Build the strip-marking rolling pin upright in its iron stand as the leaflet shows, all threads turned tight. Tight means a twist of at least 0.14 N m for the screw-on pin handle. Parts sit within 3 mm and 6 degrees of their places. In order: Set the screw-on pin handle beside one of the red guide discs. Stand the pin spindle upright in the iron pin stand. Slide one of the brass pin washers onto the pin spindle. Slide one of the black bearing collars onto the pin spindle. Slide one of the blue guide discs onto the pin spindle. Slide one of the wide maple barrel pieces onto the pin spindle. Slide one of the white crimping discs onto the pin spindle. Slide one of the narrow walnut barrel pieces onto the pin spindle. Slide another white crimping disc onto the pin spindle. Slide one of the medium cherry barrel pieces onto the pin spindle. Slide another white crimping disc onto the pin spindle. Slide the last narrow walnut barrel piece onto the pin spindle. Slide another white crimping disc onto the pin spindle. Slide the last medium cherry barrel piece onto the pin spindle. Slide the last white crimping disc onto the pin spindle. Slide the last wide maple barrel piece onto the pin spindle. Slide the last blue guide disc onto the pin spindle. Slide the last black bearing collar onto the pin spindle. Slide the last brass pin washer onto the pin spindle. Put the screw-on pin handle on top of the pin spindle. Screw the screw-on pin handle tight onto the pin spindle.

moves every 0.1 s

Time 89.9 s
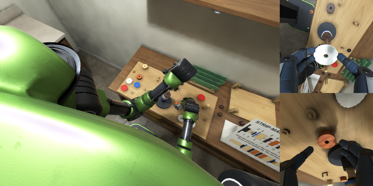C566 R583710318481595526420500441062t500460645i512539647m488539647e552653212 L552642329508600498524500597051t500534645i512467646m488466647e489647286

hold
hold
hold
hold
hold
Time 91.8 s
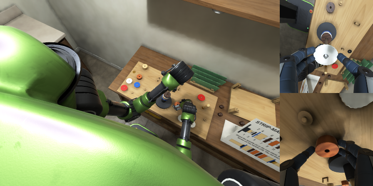C566 R583718319480594527419500441054t500464645i512535647m488535647e553653212 L552647329508600498524500597051t500534645i512467646m488466647e485648285

Rt500505500i500495500m500495500 L498517500499500494500
Rt500505500i500495500m500494500 L498518500498500491500
Rt500501500i500499500m500499500 L498519499497500489500
Rt500504499i500497499m500497499 L497520499497500488500
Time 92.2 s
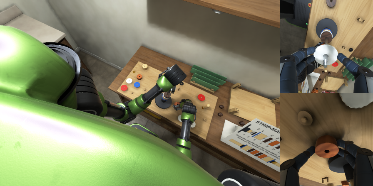C566 R583718319480594527419500441049t500466646i512533647m488532647e553653212 L552653330518598496524500597051t500534645i512467646m488466647e479650282

R499497499t500507499i500495499m500495499 L497521500497500487500
R499487499t500510498i500493498m500493498 L497526500497500488500
R499473499t500509498 L498534500498500490500
R496455501500499499500t500509498i500492498m500492498 L498544499
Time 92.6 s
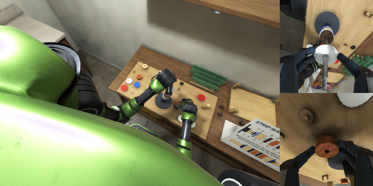C566 R583713319480594527419500441047t500468645i512532646m488531647e553653212 L552663330530595493524500597051t500534645i512467646m488466647e469653278

R493441502i500492499 L499551499499500496500
R489433503500498500500 L499550499
R487430504 L499543499500500499500t500494499i500505499m500506499
R486429505500497501500 L499529499t500498500i500502500m500502500
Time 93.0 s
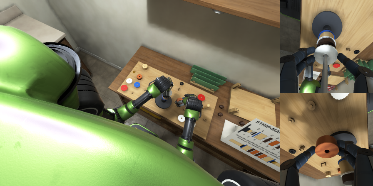C566 R580692320481594527420500440047t500468645i512532647m488531646e553653212 L552678330532594492524500597051t500534645i512467646m488466647e462653273

R485428505 Lt500501500i500499500m500499500
R485429504499497500500 Lt500502500i500498500m500498500
R485429504 L497501500t500503500i500496500m500497500
R485429504500498500500 L487499503t500504500i500495500m500496500
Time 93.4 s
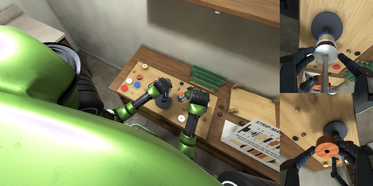C566 R575669321480595526422500438047t500468645i512532647m488531646e555653219 L551681330532595492524500597057t500537645i512464647m488463647e460653272

R485429504500497500500 L473498507t500506500i500494500m500495500
R484429504 L456499514500498501500
R482430505500497500500 L444502521500496502500
R475433508 L440508528500493503500
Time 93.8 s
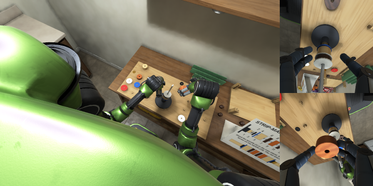C566 R570646323479594526423501436047t500468645i512532647m488531646e557652232 L538681335531595493522500598066t500542645i512459646m488459647e455653268

R468441511500498501500 L440514533500491504500
R459460514 L442519537500489506500
R456481515 L443521539500488507500
R465502511 L444522540501487507500
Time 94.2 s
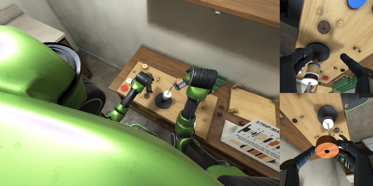C566 R557634327479594525424500435047t500468645i512532647m488531646e556649247 L519687346526596496510502599067t500542645i512459646m488459647e453653264

R478514506 L444521540501487507500
R490515501 L444521539501487507500
R497510499500500500500 L445521540501487507500
L445522540501487507500
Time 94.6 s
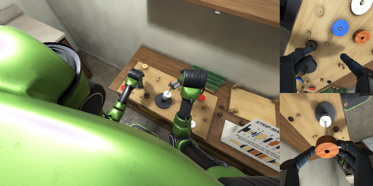C566 R554638329478594525424500435047t500468645i512532647m488531646e554649245 L500694360520598499496502600067t500542645i512459646m488459647e455653264

L444522540501486506500
L444522540501486507500
L444522540500487507500
L449523537500488506500
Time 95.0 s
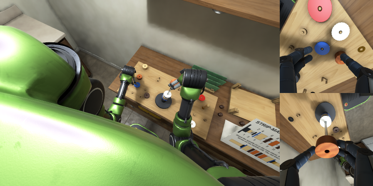C566 R554639329479594525424500435047t500468645i512532647m488531646e554649245 L482702372513599501481501598067t500542645i512459646m488459647e458653269

L455526532500490506500
L469529522501493504500
L483529512501496503500
L493521503
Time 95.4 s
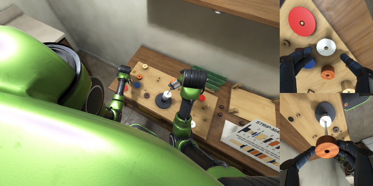C566 R554639328479594525424500435047t500468645i512532647m488531646e554649245 L472710379509600502473501596067t500542645i512459646m488459647e459653276

hold
L500503499
hold
hold
hold
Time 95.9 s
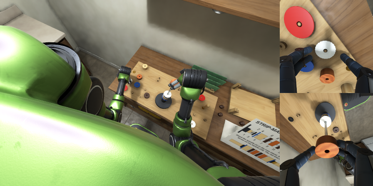C566 R554639328479594525424500435047t500468645i512532647m488531646e554649245 L472713380508600502473500596067t500542645i512459646m488459647e459653276

hold
hold
L501498499
hold
hold
L501499499
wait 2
R500502499 L500506498
R499504500 L500512497
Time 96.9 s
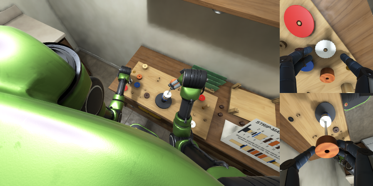C566 R554639329479594525424500435047t500468645i512532647m488531646e554649245 L472713380508600503473500596067t500542645i512459646m488459647e459653276

R499506500 L500517497
R500507499 L500517498t500496500i500504500m500504500
R500509499 L500513498t500495500i500505500m500505500
R500512498 L500507499t500495500i500505500m500505500
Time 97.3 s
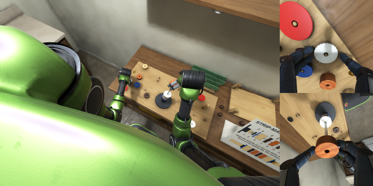C566 R553641329479594525424500435047t500468645i512532647m488531646e554650243 L472719379508600502473500596061t500540645i512461646m488461647e459653276

R500514499 Lt500495500i500505500m500505500
R500518498 Lt500495500i500505500m500505500
R500527498 Lt500495500i500505500m500505500
R500537498 Lt500499500i500501500m500501500
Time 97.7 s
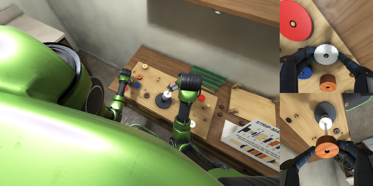C566 R553647329479594525424500435047t500468645i512532647m488531646e554651238 L472719379508600502473500596053t500536646i512465647m488466647e459653276

R500547498 Lt500496499i500503499m500503499
R501551499 L500497499t500493498i500505499m500505499
R501553499 L501486498t500490498i500507499m500507499
R500553498 L503472497t500491499
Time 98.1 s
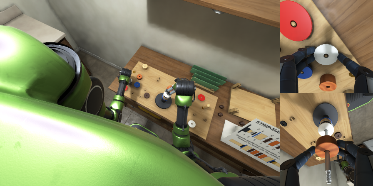C566 R553663329479595525424500435047t500468645i512532647m488531646e555653229 L472719379508600502473500596052t500534645i512466646m488466647e459653276

R500547498 L513458491500503500500i500507499m500508499
R500538498t500507499i500494499m500495500 L525449483500506500500
R500524499t500502500i500498500m500498500 L535446475500508500500
Rt500499500i500501500m500501500 L542446471500510499500
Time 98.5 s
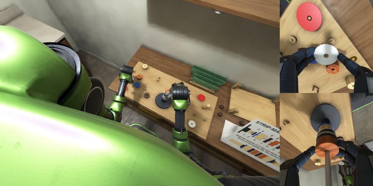C566 R553677329478595525424500435047t500467645i512532647m488532647e555653222 L478704375508600502477499597051t500534645i512466646m488466647e459653273

R500504499t500498500i500502500m500502500 L544446470500511499500
R501500497t500497500i500503500m500503500 L545447470499511499500
R508499489t500496500i500504500m500504500 L545447470499511500500
R517499478 L545448470499511500500
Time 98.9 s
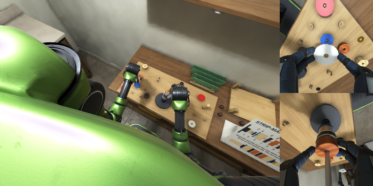C566 R554678328478594525424500435054t500464645i512535647m488535647e555653221 L493687366509600502489499599051t500534645i512466646m488466647e458653271

R529502465499500499500t500493500i500506500m500507500 L545447470500511500500
R537508455497501498500i500505500 L546447469500511500500
R540519452495502496500 L546447469500511500500
R539530452494502495500 L546447469499511499500
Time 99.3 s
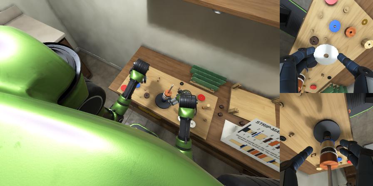C566 R563679318480595523424500435065t500458645i512540647m488540647e554653210 L506672358508600501500499600051t500534645i512466646m488466647e461653275

R538538454492503494500 L545448470499511499500
R537541456492503493500 L545448470499511499500
R537542457491504493500 L545449470499511500500
R536543457492504493500 L547451469499511500500
